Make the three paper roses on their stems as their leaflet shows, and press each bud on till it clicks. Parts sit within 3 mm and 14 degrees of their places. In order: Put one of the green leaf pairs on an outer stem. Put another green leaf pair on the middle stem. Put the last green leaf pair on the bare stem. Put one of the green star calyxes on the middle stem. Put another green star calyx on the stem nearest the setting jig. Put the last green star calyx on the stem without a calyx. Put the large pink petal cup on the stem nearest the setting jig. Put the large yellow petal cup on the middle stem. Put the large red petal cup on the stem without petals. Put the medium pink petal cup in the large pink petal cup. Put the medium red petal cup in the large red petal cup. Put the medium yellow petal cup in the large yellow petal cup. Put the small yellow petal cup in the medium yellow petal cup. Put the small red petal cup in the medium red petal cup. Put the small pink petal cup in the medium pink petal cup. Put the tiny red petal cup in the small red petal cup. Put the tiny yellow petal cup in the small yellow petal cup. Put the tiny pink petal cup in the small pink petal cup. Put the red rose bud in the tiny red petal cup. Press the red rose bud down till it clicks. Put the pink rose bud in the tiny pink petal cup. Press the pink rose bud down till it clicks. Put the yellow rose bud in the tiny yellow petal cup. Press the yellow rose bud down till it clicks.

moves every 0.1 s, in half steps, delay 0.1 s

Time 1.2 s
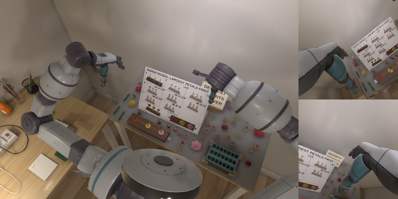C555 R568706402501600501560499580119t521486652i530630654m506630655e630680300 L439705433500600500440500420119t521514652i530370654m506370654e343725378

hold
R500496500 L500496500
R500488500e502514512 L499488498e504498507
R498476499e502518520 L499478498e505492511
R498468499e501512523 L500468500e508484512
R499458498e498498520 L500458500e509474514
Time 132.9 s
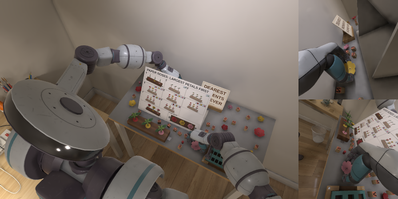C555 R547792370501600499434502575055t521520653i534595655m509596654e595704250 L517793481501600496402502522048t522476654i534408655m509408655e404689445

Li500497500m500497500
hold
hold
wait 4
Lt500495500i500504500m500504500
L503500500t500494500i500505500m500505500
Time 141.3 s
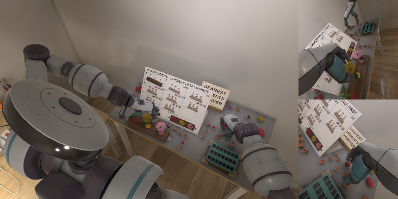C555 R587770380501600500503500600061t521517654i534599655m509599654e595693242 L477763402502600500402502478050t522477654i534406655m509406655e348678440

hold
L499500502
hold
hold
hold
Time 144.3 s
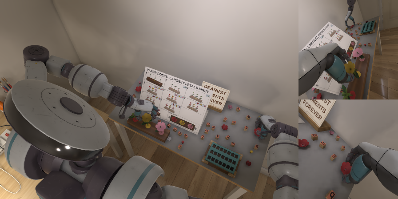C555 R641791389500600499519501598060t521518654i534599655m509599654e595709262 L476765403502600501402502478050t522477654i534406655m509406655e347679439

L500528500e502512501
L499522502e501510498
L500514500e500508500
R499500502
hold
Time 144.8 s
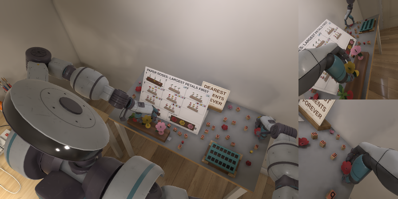C555 R641792389500600499519501598060t521518654i534599655m509599654e595710262 L476770403502600500402502478050t522477654i534406655m509406655e348682439

hold
hold
hold
Rt500504500i500496500m500497500
Rt500505500i500495500m500495500 Lt500501500
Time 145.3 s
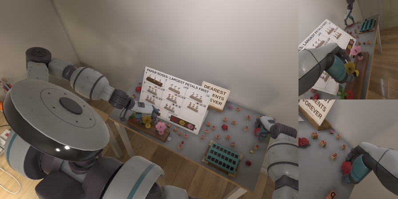C555 R641792389500600499519501598060t521518654i534599655m509599654e595710262 L476770403502600501402502478050t522477654i534406655m509406655e348682439

Rt500505500i500495500m500495500 Li500499500m500499500
Rt500501500i499500500m501500500
Rm500501500 Lt500501500i500498500m500498500
Ri500501500 Lt500502500i500498500m500498500
Lt500506500i500495500m500495500
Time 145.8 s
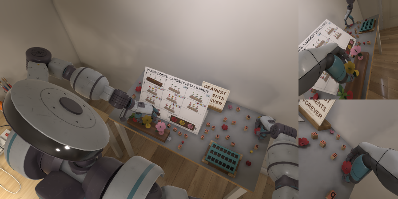C555 R641792389500600499519501598056t521520654i533596655m509597655e595710262 L476770403502600501402502478053t522478654i534405655m509404655e348682439

Ri500499500m500499500 Li500497500m500497500
hold
hold
Rt500501500i500499500
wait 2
R500492500 L500488500
R500482497 L500474500
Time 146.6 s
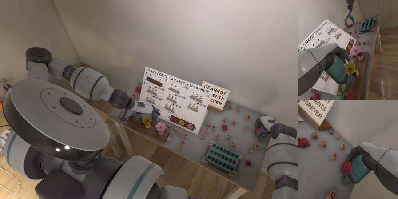C555 R641792389500600499519501598055t521520654i534595655m509596655e595710262 L476770403502600500402502478062t521483654i534401655m509401655e348682439

R495466491 L499446502
R483456479500498500500e507466469 L498422503500498500500e490450500
R458450456500496500500t500502500e506448441 L499392507500496500500e488430498
R432454435500496500500m500499500 L500376510500494500500e487422494
R404464428499494502500 L501368518499492502500e481420492
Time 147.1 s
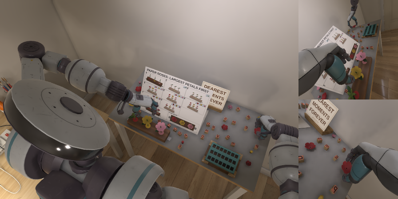C555 R635782383501600499518500598055t521521654i534595655m509596655e596703255 L477751404502600500403502477062t521483654i534401655m509401655e346672439

R386470434500492503500i500499500 L499370530499492502500e480422487
R374480453500492503500 L501384544500492503500e483430486
R370480470500492503500 L502398555502494501500t500499500e481446485
R365484487498490503500 L503422567499494502500e483462486
R363484498498488503500 L503442577499494502500e483476489
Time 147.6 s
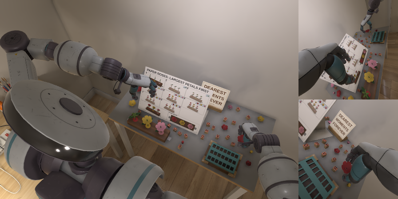C555 R605775370501600500512500599054t521521654i534595655m509596655e595688237 L476721414502600501405502470062t522483654i534401655m509401655e340655435

R364482514499488502500 L504462588500492500500e489484491
R366486523500490503500 L503484595500492500500
R370484534500490503500 L503506608500492500500
R372484541499488502500 L503524618502492501500
R373484550499488502500 L504534626502490501500e509514507
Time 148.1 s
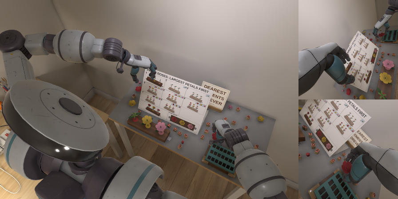C555 R571771375501600500502500600054t521521654i534595655m509596655e595691238 L477716438501600500407501464061t522482654i534401655m509401655e338652434

R375484554499488502500 L504538626500490500500e514510508
R376484552500488500500 L504540626501490498500e520514511
R376482552502488501500 L505544625503490500500e524522514
R375484551502488501500 L505556619503490500500e530524517
R375484551500488500500e485570608 L504566613503490500500e533528516
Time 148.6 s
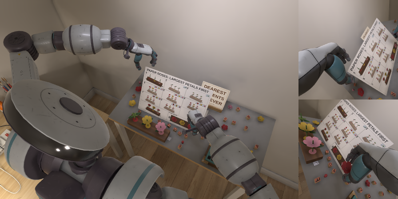C555 R539767388500600500492500600054t521521654i534595655m509596655e595709257 L478726470500600500410500456061t522482654i534401655m509401655e342656437

R375482551500490500500e478566613 L504582601503490500500e533532516
R372484548500490500500e470564617 L503598589503490500500e536540516
R370486544500490500500e462562621 L502614571503490500500e536548516
R371484543500490500500 L502620558503492500500e537552514
R371484540500490500500 L502628542501492498500e534554512
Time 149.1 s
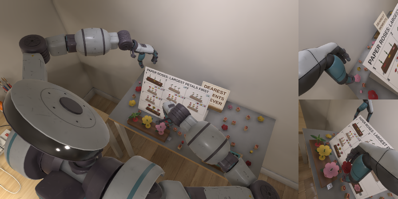C555 R506763400501600500483500599054t521521654i534595655m509596655e588726287 L478750493500600499414500449061t522482654i534401655m509401655e352665441

R371484540500490500500 L501632531501492498500e534558509
R370484537500492500500 L501626518503494500500e531556507
R370486534502492501500 L501612508503496500500e527552504
R377490529502492501500 L502584501e519540502
R389494524 L501554498e510528500
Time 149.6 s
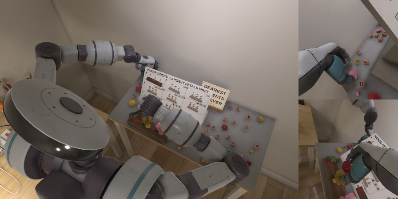C555 R473759410500600500476500597054t521521654i534595655m509596655e572738319 L478780500500600499417499445061t522482654i534401655m509401655e361679443

R419498515500496500500 L501528498e506516499
R450504508 L500518497e503508500
R479508504
R496514499
L503500500501498498500
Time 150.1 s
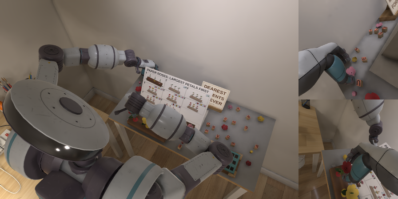C555 R458760413501600500474501596054t521521654i534595655m509596655e560742334 L478787500500600500417500445061t522482654i534401655m509401655e363683444

hold
L498502499500500500500
hold
R500500500
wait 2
R498504499504500498500 L492502504500498500500t500496500i500504500m500504500
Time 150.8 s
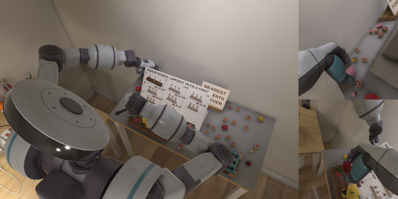C555 R458761413500600500474500596054t521521654i534595655m509596655e560743333 L478786500500600500417500444061t522482654i534401655m509401655e362683444

R498508499507502498500 L487506507t500495500i500505500m500506500
R498512499 L485512506t500495500i500505500
R500514500 L492518504t500499500i500501500m500501500
R502520501501500498500 L496522502t500499500i500501500m500501500
R502528501 L500524500i500502500m500502500
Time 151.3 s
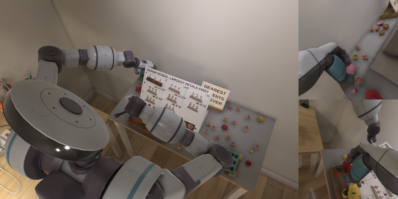C555 R458763413501600503474497597054t521521654i534595655m509596655e560744331 L476789501500600500418500443052t522478654i534406655m509406655e361685443

R500528500 L500520500t500498500i500501500m500501500
R500522500 L500514500i500501500m500501500
R500512500 L500506500i500501500
hold
hold
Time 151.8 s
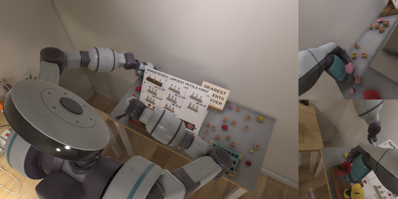C555 R458768413502600503474497597054t521521654i534595655m509596655e559747329 L476793501500600500418500443048t522476654i534408655m509408655e362687443

hold
Lt500495500i500504500m500504500
Rt501500500 Lt500497500i500501500m500501500
Rt500499500i500501500m500501500 Lt500497499i500501499m500501499
hold
Rt500498500i500502500m500502500 Li500501500
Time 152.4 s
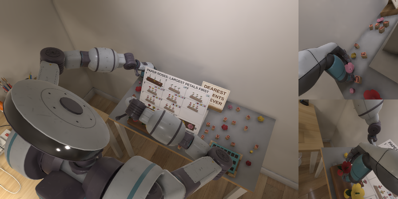C555 R458768413502600504474497597054t522521654i534595655m509596655e559747329 L476793501500600500418500443045t522474654i534409655m509409655e362687443

Ri500502500m500502500 Lm500501500
Rt500497500i500503500m500503500
Rt500497500m500502500
Rm500501500
hold
hold
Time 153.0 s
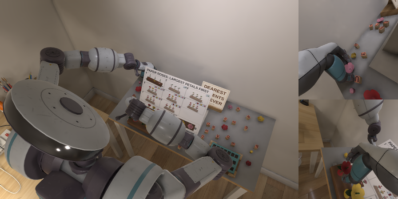C555 R458768413502600504474497597062t521517654i534599655m509599655e559747329 L476793501500600500418500443044t522474653i534410655m509410654e362687443

hold
R500488500 L500492500
R506474499500502500500 L498482499
R531462494500506500500 L490466497500502500500t500499500e484476498
R561458485499510502500 L473458492500506500500e468468495
R594460478499518502500e561466449 L444448473500514500500
R615468472499522502500e568466431 L419448451499520502500
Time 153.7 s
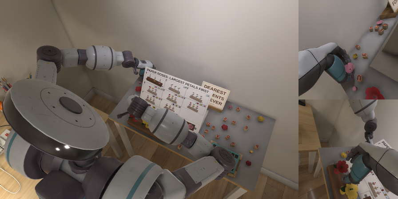C555 R464762412502600503478497598062t521517654i534599655m509599655e563743327 L473787500500600501417501445044t522474653i534410655m509410654e359683442

R625474472500526500500e568466418 L409442435500526500500
R625480472498530499500e560468415 L416444423498530499500
R623484471498532499500e552466416 L429444413497532500500
R624484473497532500500e549464416 L444444407497534500500
R624488473497534500500e543464417 L463446399496536502500
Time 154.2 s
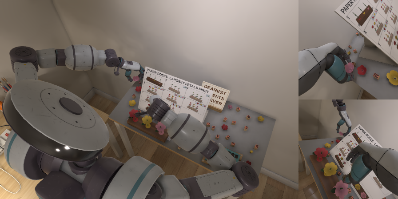C555 R495755405501600503502497600062t521517654i534599655m509599655e579735306 L453773483501600502406501465044t522474653i534410655m509410654e333675433

R624486473498534499500e539460419 L480448394496538502500
R622484472498534499500e537456419 L499448392497540500500
R622488472498534499500 L513458390497540500500
R623490471498532499500 L529466390496540502500
R625492472498532499500 L543474391496540502500
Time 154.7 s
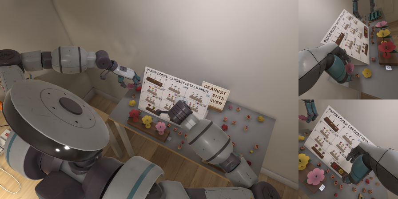C555 R526751397501600501531498595062t521517654i534599655m509599655e589724284 L449760456501600502400501497044t522474653i534410655m509410654e321671426

R628498472500530500500e522450421 L557484394499540502500e544496528
R625508472500528500500e517450421 L565492396499540502500e560496537
R614524473500524500500e511458429 L571496398497538500500e573498543
R594540478500518500500 L576498399497538500500e585502545
R560550486500512500500m500499500 L577502400497536500500e595506545
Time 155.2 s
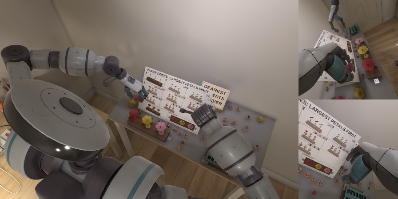C555 R557752390501600501554499584062t521517654i534599655m509599655e594713264 L464756430501600501405500532044t522474653i534410655m509410654e332671433

R529540495501508498500 L582500404497534500500e603506544
R507526498 L582506404497532500500e613506542
Rt500501500 L582508404498530499500e618508535
L580510410498526499500e616510528
R500498500500500500500 L572512419498522499500e609514521
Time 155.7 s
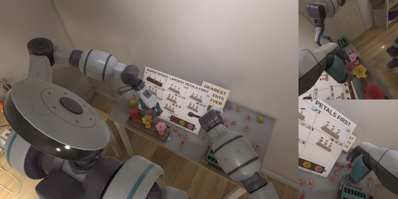C555 R566760388501600501559499581062t521517654i534599655m509599655e594712259 L485757405500600500419500558044t522474653i534410655m509410654e360672444

L552518442500514500500
R499500502 L529518467501508498500
L510518488
L501514496
L500508500498500499500
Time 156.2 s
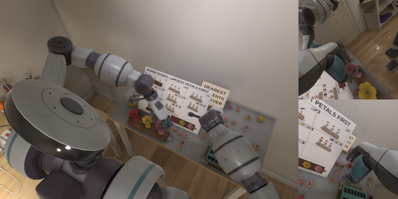C555 R566761388501600501559499581061t521517654i534599655m509599655e594712259 L496761392500600500426500568044t522474653i534410655m509410654e378675447

hold
hold
hold
hold
hold
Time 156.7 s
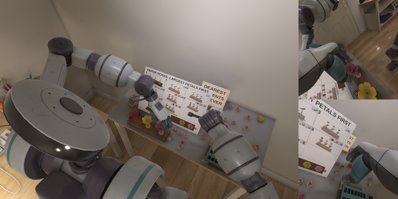C555 R566760388501600501559499581061t521517654i534599655m509599655e594712259 L497762392500600499426501568044t522474653i534410655m509410654e378676447

L499502502
L499506502
L500510500
L500514500
L500520500
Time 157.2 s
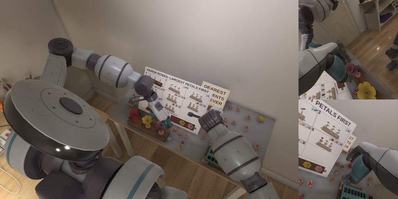C555 R566760388501600501559499581061t521517654i534599655m509599655e594712259 L496763392500600499426501568044t522474653i534410655m509410654e378676447

L500524500
L500518500
hold
hold
hold
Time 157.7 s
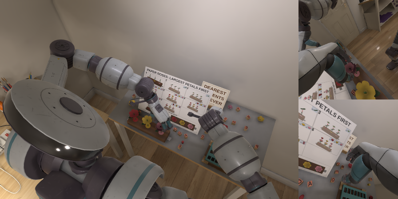C555 R566760388501600501559499581061t521517654i534599655m509599655e594712259 L496767392500600499426500568044t522474653i534410655m509410654e378679447

hold
Lt501500500
Lt500501500i500499500m500499500
hold
Lt500502500i500498500m500498500
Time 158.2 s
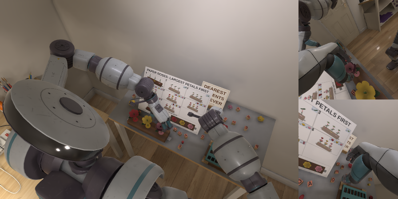C555 R566760388501600501559499581061t521517654i534599655m509599655e594712259 L496767392500600499426500568045t522474653i534409655m509409654e378679447

Lt500502500i500498500m500498500
Li500498500
Lt500502500
hold
hold
L500494500
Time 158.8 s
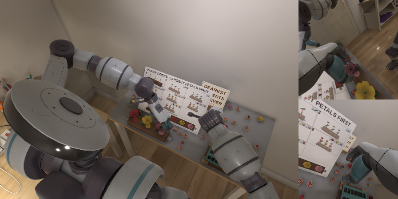C555 R566760388501600501559499581061t521517654i534599655m509599655e594712259 L496767392500600499426500568050t522477653i534407655m509407654e378679447

L500484500e499484502
L490478512
L474480536
L452488564
L433496587500502500500e413502484
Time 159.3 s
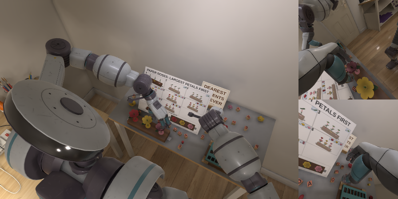C555 R566761388501600501559499581061t521517654i534599655m509599655e594712259 L493763396500600500426500568050t522477653i534407655m509407654e375677446

L422502601t499500500e407502479
L418506606500502500500e409504476
L419510604e418506475
L421510606500504503500e429504477
L419512604e439504477
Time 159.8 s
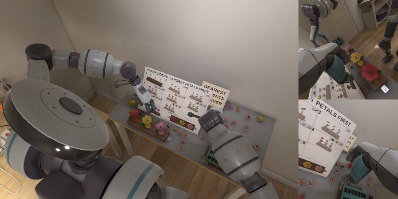C555 R566760388501600501559499581061t521517654i534599655m509599655e594712259 L473764422501600499427501569050t521477653i534407655m509407654e351678441

L418514603500504503500e446506478
R500500500 L419516604e455506479
L422518607502502501500e467504484
L428526609502502501500e482506491
L440534611e500512500
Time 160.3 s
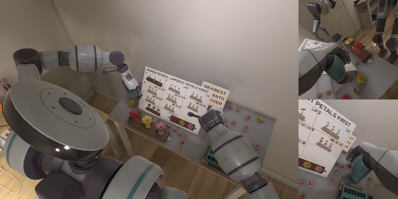C555 R566760388501600501559499581061t521517654i534599655m509599655e594712259 L451768448501600499429501571050t521477653i534407655m509407654e338679435

L469540609500502503500e528518512
L507552603e562528524
L544552586e587530532
L570548566e597530532
L567540541e582526525
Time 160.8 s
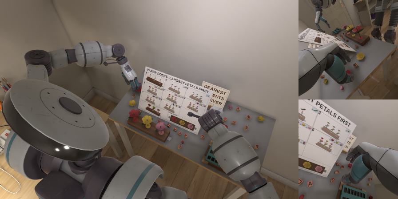C555 R566760388501600501559499581061t521517654i534599655m509599655e594712259 L450779474500600498430502572050t521477653i534407655m509407654e347685438

L543536519504500501500e551520513
L518528507
L504520501
L500512500
hold
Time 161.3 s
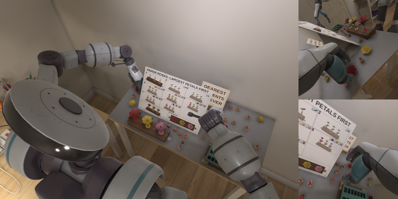C555 R565760388501600501559499581061t521517654i534599655m509599655e594712259 L457787478500600500430500572050t521477653i534407655m509407654e359690442

hold
hold
hold
hold
L500510500
L502522501
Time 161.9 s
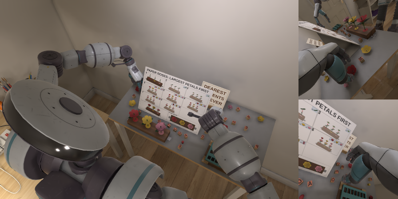C555 R566760388501600501559499581061t521517654i534599655m509599655e594712259 L458787478500600500430500572050t521477653i534407655m509407654e359691442

L503528500
L502526501
L502520501
L500512500
L500506500
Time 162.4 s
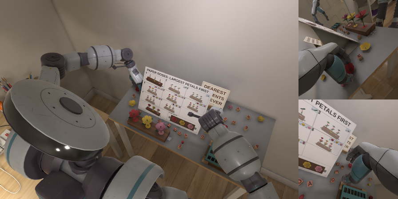C555 R566760388501600501559499581061t521517654i534599655m509599655e594712259 L458793478500600500430500572050t521477653i534407655m509407654e361694441

hold
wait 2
Lt500498500i500502500m500501500
Lt500495500i500506500m500505500
hold
Lt500496500i500504500m500505500
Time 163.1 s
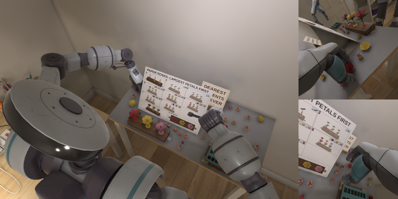C555 R566760388501600501559499581061t521517654i534599655m509599655e594712259 L458793478500600500430500572045t521475653i534410655m509410654e361694441

Lt500499500i499500500m500499500
hold
hold
Rt500503500i500496500m500496500 L500492500
Rt500505500i500495500m500494500 L497482498t500498500i500502500m500501500e493484502
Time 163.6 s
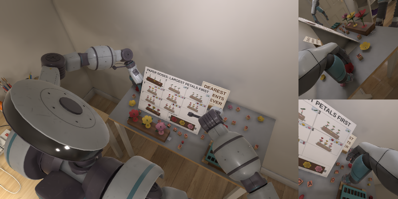C555 R566760388501600501559499581061t521517654i534599655m509598655e594712259 L458793478500600500430500572045t521475653i533410655m509409655e361694441

Ri500495500 L490466490
Rt500505500i500495500m500495500 L476456476500498500500
Rt500500499i500499500m500499500 L449448452500496500500
Rt500501500i500499500m500499500 L431444427500492500500e393458468
Rt500501500i500498500m500499500 L437438403500490500500e390454461
